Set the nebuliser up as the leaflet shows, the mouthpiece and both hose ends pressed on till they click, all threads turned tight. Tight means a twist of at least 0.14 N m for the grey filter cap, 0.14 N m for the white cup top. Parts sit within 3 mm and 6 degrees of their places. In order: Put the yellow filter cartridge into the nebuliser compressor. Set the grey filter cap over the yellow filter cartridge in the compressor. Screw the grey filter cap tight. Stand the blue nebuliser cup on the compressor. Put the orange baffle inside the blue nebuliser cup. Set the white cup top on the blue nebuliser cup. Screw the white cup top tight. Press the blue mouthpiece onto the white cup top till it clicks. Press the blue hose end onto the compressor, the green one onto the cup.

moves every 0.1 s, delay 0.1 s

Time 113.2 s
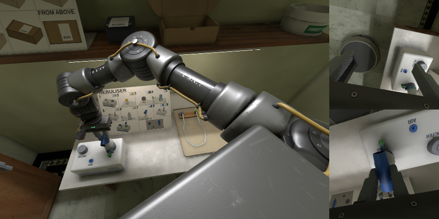C550 R432638321501599489400500490023e487546336 L378611265500600500491500600110e353522213 E469550

hold
hold
R500501500
hold
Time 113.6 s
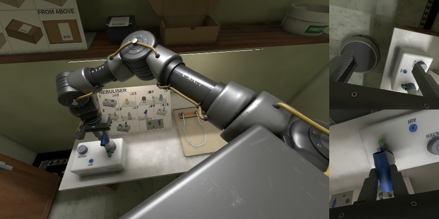C550 R432638321501599489401500490023e488546335 L379610265500600500491500600110e354522213 E469550

R500500500500500500500
hold
hold
hold
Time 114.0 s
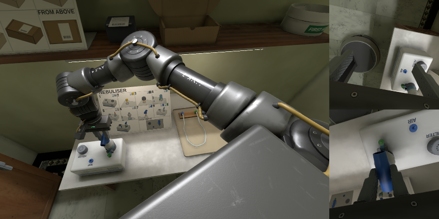C550 R432638321502599489401501490023e488546335 L379611265500600500491500600110e354522213 E469550

hold
R501500500500500500519 L501500500500500500460
L500500500500500500460
L500500500500500500460
R500499500 L500500500500500500460
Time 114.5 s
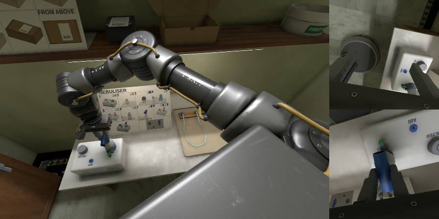C550 R432638321502599489401501490030e488546335 L379611265500600500491500600093e354522213 E469550

R500493499500500501500 L501499499500500500464
R500486499
R502478500500503500500 L502500503500502501500
R504473501499506500500 L504501508500503502500
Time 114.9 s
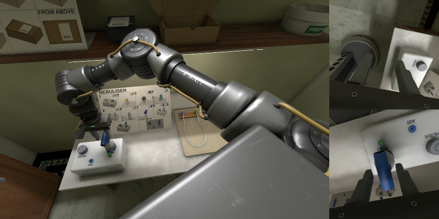C550 R432635321501599489400500490042e489543336 L379610265500600500491500600043e354522213 E469550

R507470502498510500500 L505502512500504502500
R509469503498513500500 L505501512500504502500
R510472503498514500500e515480509 L504501510
R509475502498513500500e514479507 L504501507500502501500
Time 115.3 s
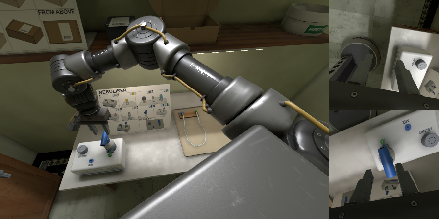C550 R435623321499599487400500505042e495536339 L380611269498600500496500600043e355521219 E469550

R507479501498511500500e513482506 L502501505500502501500
R506483501498509500500 L502500504500502501500
R503490501499506500500 L501500503
hold
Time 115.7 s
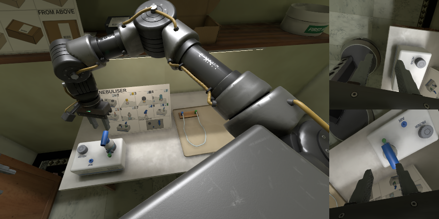C550 R437615322497599485402499519042e499530342 L381611271497600500498500600043e356521222 E469550

R500500500
hold
hold
R501502500 L500502500
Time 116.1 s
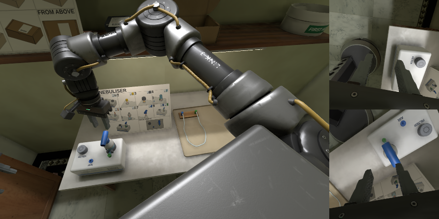C550 R437615322497599485402500520042e499530342 L381611271497600500498500600043e356521222 E469550

R501509500e500509500 L500508500e501508501
R501518500e500518500 L500517500e501516501
R500525500e499524500 L500525500e500523501
R499525501e499524500 L500526500e499524502
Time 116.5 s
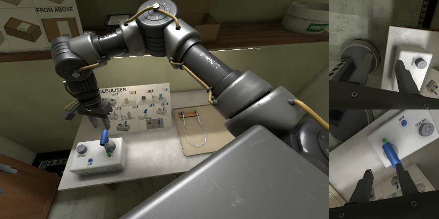C550 R438615322497599485402500520042e499531342 L381612271497600500498500600043e355521222 E469550

R499523500e499522500 L500523500e500522501
R500521500e500521500 L500520500e500521500
R501518500e500519500 L501518500e501520500
R501512500e501515499 L501513500e501516498
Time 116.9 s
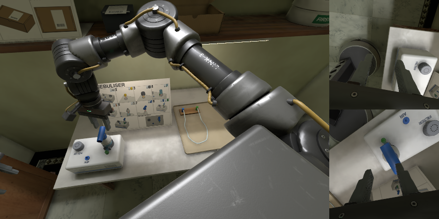C550 R437617322497599485402500520042e499533342 L381613271497600500498500600043e356523222 E469550

hold
hold
hold
hold
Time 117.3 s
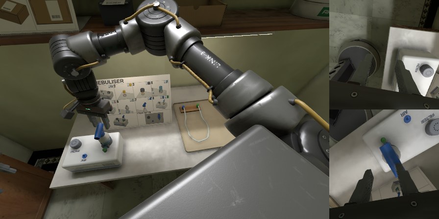C550 R437614322497599485402500520042e499530342 L381611272497600500498500600043e356520222 E469550

hold
L500500500
B500500495
B500500485
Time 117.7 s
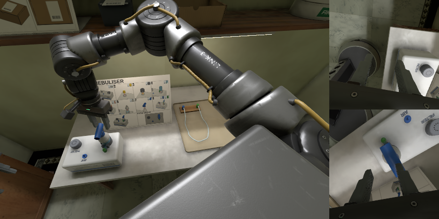C550 R437615322497599485402500520042e499530342 L381611271497600500498500600043e356520222 E469550

B500500473
R502500502 B500500462
L502500502 B500500453
L502500502 B500500444
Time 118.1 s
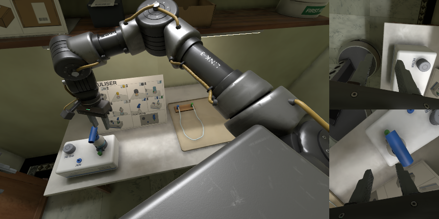C550 R438615323497599485402500520042e502530342 L381611272497600500498500600043e356521225 E469550

B500500437
R501500500 B500500430
B500500424
L501499501 B500500421
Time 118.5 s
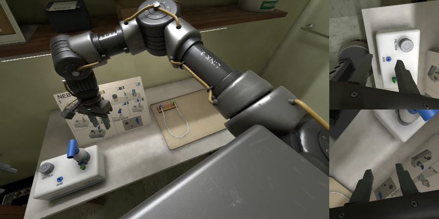C550 R438615323497599485402500520042e503530342 L382611272497600500498500600043e356521227 E469550

B500500418
L501499501500501500500 B500500419
R501499499 B500500418
B500500422
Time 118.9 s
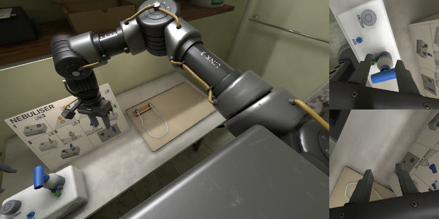C550 R438615323497599485402500520042e503530342 L382611272497600500499500600043e356520227 E469550

L500500499 B500500426
B500500432
B500500438
B500500446
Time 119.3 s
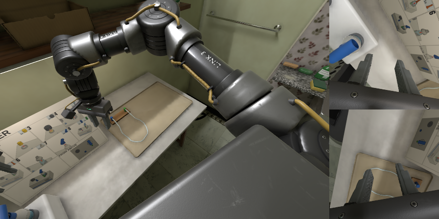C550 R438615323496599485402500520042e502530342 L381611272497600500499500600043e356520225 E469550

R499500499 B500500455
L500500499 B500500466
B500500476
R499500498 L499500498500499500500 B500500488
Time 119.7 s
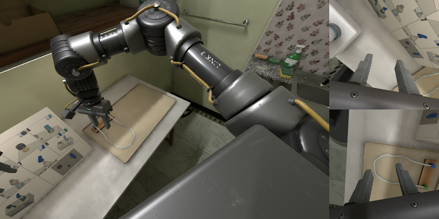C550 R438615323496599485402500520042e500530342 L381611272497600500499500600043e356520223 E469550

L499500497
hold
hold
hold
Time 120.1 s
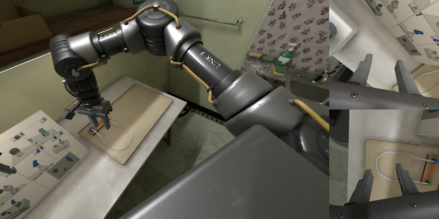C550 R438615322497599485402500520042e499530342 L381611271497600500498500600043e356521222 E469550

hold
R498504504498505500500 L502503505500501501500
R495508507497510500500 L502506510500502502500
R492512512495515501500 L504508516500503504500
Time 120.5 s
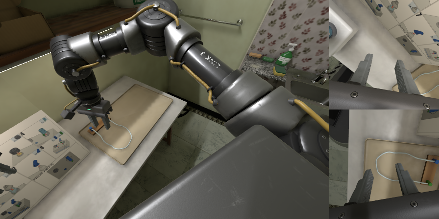C550 R437616323496599484403500524042e499532343 L382612272496600500499500600043e356521225 E469550

R489515516494518502500 L505508522500504505500
R488518519493523504500 L508507528500505506500
R486520521493527505500 L510506533500506507500
R482523525492532506500 L510508537501507509500
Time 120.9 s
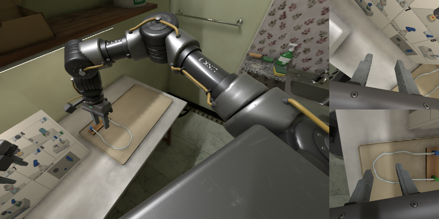C550 R433622329487597478413500549042e502542347 L384615281489599500505500600043e361521238 E469550

R479527529492535507500 L508512539501508510500
R476529533492537509500 L505517540502508511500
R474530536493538511500 L503521541502509511500
R474529537495537512500 L502523539502509511500e526514541
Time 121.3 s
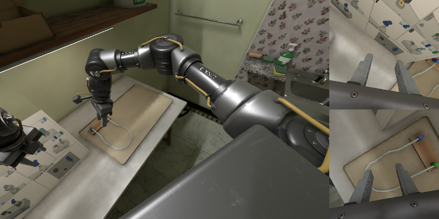C550 R424632341467592478446501584042e508558350 L387620297476597504515500599043e371524257 E469550

R475527537497537512500 L502524536502508509500e525515536
R477524536498535511500 L502524530502507508500
R479521534499533511500e506530497 L503523526502506506500
R482518531501530510500e504525496 L503523520502504504500
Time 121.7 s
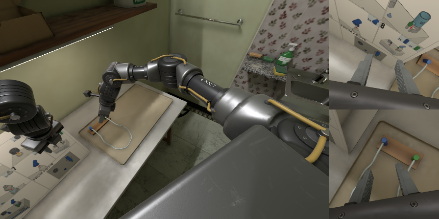C550 R415643356447585495492501600042e511571350 L388630310465593508526501597043e380531270 E469550

R484514528502527510500 L503521516502503502500
R487513525502524508500 L504521514501502502500
R489512522502521507500 L504519514501503502500
R491513518502516506500 L504518515501503502500
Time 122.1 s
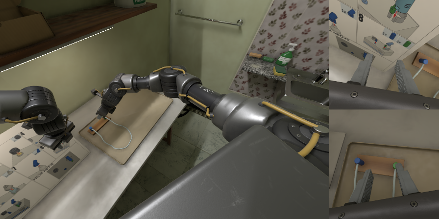C550 R409649367440578517527500596042e511580348 L389638317462592511530501596043e384538275 E469550

R494515514502512505500 L504516516501503502500
R496513508502508503500 L504513515501503502500
R498510503 L503509512501502502500
R499505501 L502505507501501502500
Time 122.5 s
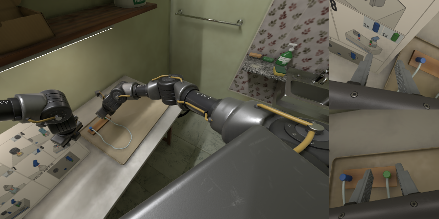C550 R407655372439575528542500591042e509585345 L391644323460591514533500594043e389543279 E469550

hold
hold
hold
hold
R500500500e503513496
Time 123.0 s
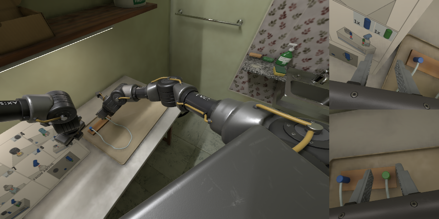C550 R407656372439574528542500591042e509585344 L391645325459590515534500594043e389543280 E469550

Re506523492
Re506527490
Re505525489
Re503525487
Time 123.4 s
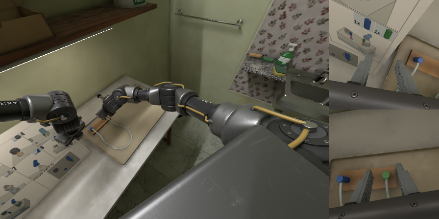C550 R407656372439574528542500591042e511594341 L391646325459590515534500594043e389543280 E469550

Re502525485
Re501524484
Re500523483
Re499522482
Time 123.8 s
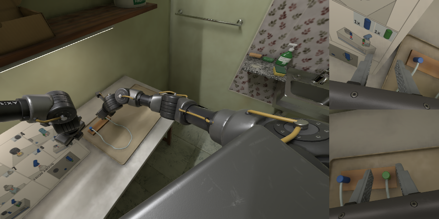C550 R407656372439575528542500591042e511604335 L391646325459590515534500594043e389543280 E469550

Re497521480
Re496520479
Re495518478
Re494517477
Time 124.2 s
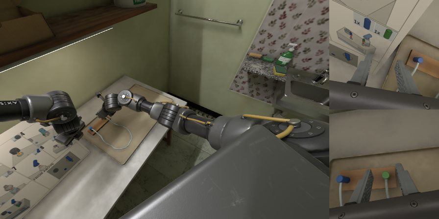C550 R407656372439574528541500591042e510612327 L391645325459590515534500594043e389543280 E469550

Re493514479
hold
hold
hold
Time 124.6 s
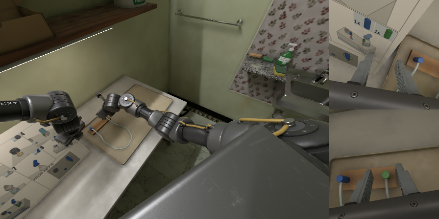C550 R407656372439574528541500591042e508615322 L391645325459590515534500594043e389543280 E469550

hold
R501506500
R501511500500501500500
R501515500
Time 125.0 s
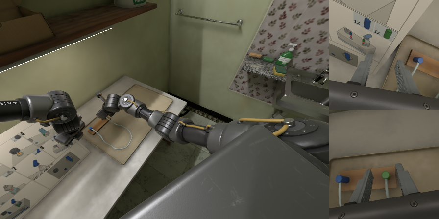C550 R407658372439574528542500591042e508615321 L391645325459590515534500594043e389543280 E469550

R500513500
R500511500
R500509500
R500505500
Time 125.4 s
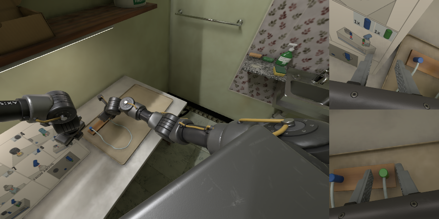C550 R407663372439574528542500591042e508616321 L391645325459590515534500594043e389543280 E469550

hold
hold
R500500500500500500466
hold
hold
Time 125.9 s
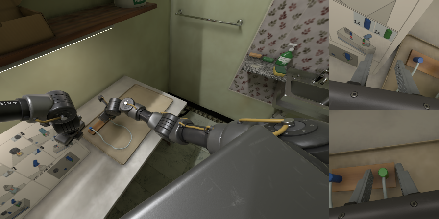C550 R407663372440574528542500591030e508616321 L391645325459590515534500594043e389543280 E469550

hold
hold
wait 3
R500492499
R501483500 L500500501
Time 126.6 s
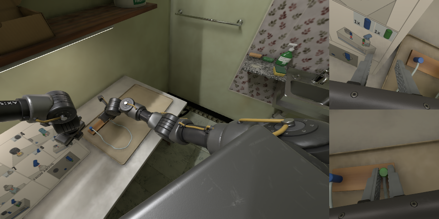C550 R407663372440574528542500591015e508616321 L391645325459590515534500594043e389543280 E469550

R502475503 L503501505
R505473507 L508503511
R512480519500501501500 L518504520500499500500
R520491530500502501500 L523506527
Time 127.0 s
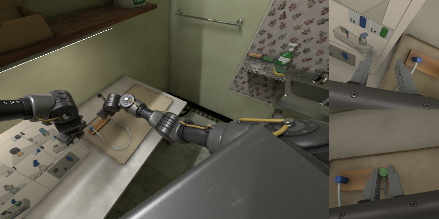C550 R408654374439574529542500591015e509615323 L393646328459590514534500594043e394545283 E469550

R522495534 L518509533500498500500
R519492530500502500500 L507511537500497500500
R513491522 L495511534500496499500
R509493515 L489508530501496499500
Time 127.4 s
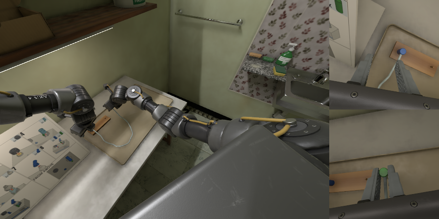C550 R416651385440574530545500589015e512612328 L398650340459590512530501595043e405552289 E469550

R506495511 L487509523501496500500
R505496509 L490511517
R505497508500501500500 L494513511
R504497507 L498512506
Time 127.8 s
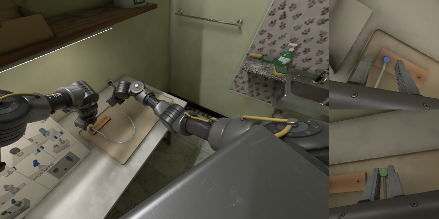C550 R419649390440574530545500589015e513611330 L394654349459590511526500597043e412559292 E469550

L499508501
hold
hold
R501500500 L500499500500499500500
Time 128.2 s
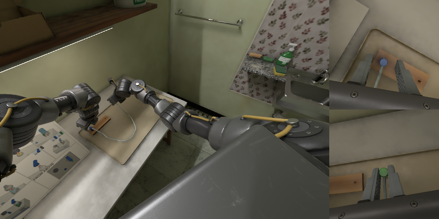C550 R419648392440574531546500589015e513610331 L394657350459590511526500597043e413561292 E469550

hold
hold
hold
L500506500
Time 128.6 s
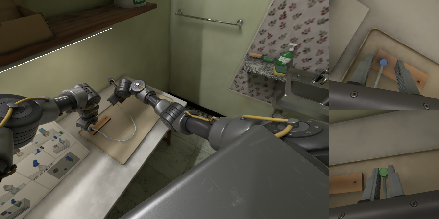C550 R420649392440574531546500589015e513610331 L394657350458590511525500597043e413561292 E469550

L499511500
L499515500
L499513501
L500511500
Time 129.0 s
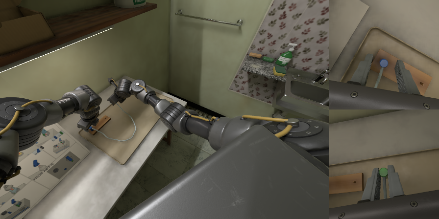C550 R420649392440574531546500589015e513610331 L394660350459590511525500597043e415565292 E469550

L500509500
hold
hold
L500500500
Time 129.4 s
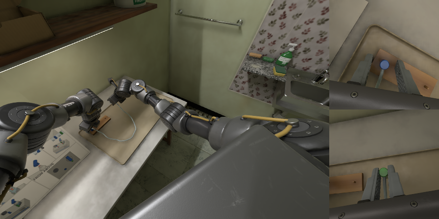C550 R420649392440574531546500589015e513610331 L393664350458590511525500597043e416568292 E469550

hold
hold
L500500500500500500466
hold
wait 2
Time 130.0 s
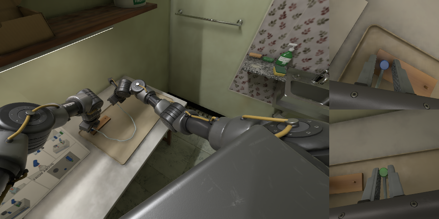C550 R420649392440574531546500589015e513610331 L393664350458590511525500597016e417568292 E469550

hold
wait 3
L500491499
R501499498500501501500 L500483499
R506494490500504501500 L500479498
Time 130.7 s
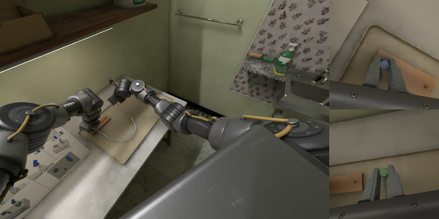C550 R420649392440574531546500589015e513611330 L393662350458590511525500597015e415565292 E469550

R513489481500508501500 L502481493500501500500
R521483470501513501500 L506477484500502500500
R525479464501516501500 L511472475500503500500
R526478462501516501500 L514468467500504499500
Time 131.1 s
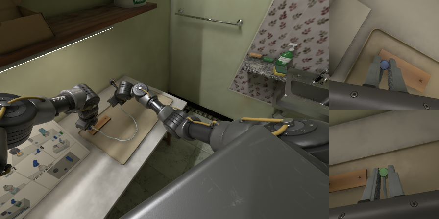C550 R425644383443573539557500582015e520622322 L395654346458590512527500596015e407555290 E469550

R524480464501515500500 L516467463500504499500
R520484470500513500500 L516470463499504500500
R517486475500511500500 L515474466499504500500
R514489481500509501500 L513478471499503500500
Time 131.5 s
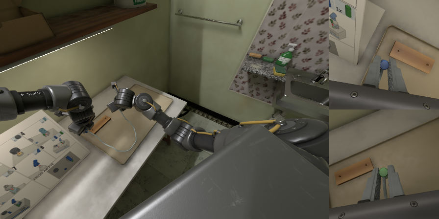C550 R434637372451572549570500571015e525628317 L400643335459590515532499595015e399544286 E469550

R512491483500507500500 L511480475499503500500
R509493486500506500500 L508484478499502500500
R507494489500505500500 L507488483499502500500
R504497494 L504493490
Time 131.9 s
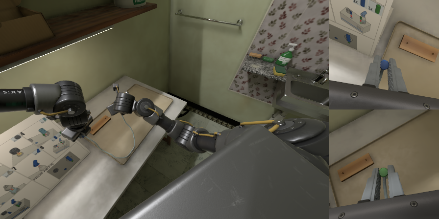C550 R439633364456571555578500562015e529629318 L405634323460590516537500593015e395535282 E469550

hold
L500500499500500500500
hold
hold
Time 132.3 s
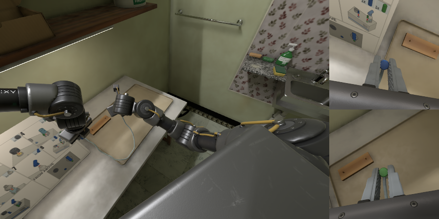C550 R439632363457571555579501561015e529629317 L406633321460590516537500593015e395534282 E469550

hold
hold
hold
hold
